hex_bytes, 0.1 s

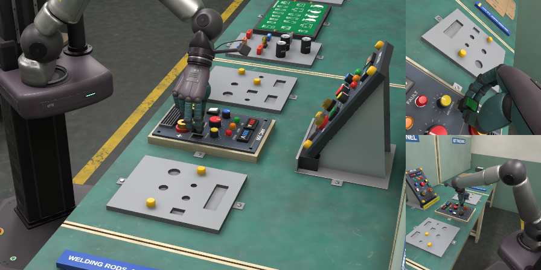R -9 806 1410, 0 100 0, -32 0 -95, 18, tips 15 30 124, 24 62 125, 6 64 125, -10 42 56, -22 41 51. Base. Camera 870, 0 51 86, 100 0 0

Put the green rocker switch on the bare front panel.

7FA7F9808800800800F83800800800800800800800800800800800800800800800800800800
